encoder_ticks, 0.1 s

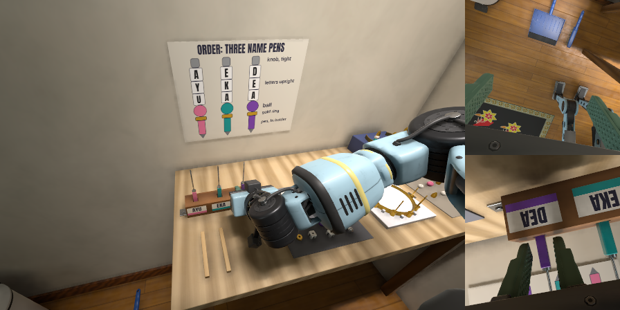R joints 130 38 -120 126 18 -81 -67, 570 -175 67, 86 -7 -51, 9 100 1, 26. L joints -1 125 43 98 119 -89 30, 489 381 245, 0 0 -100, 0 -100 0, 110. Torso joints 329. Base. Head -18 36. Camera 222 -27 465, 77 -25 -59, -31 -95 0
3523,2484,683,3481,2258,1130,1283,26,2034,3469,2536,3166,3398,1030,2392,110,329,0,0,2048,1843,2458

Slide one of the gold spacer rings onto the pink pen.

3531,2488,689,3509,2267,1108,1284,26,2035,3468,2536,3167,3398,1030,2393,110,329,0,0,2048,1843,2458
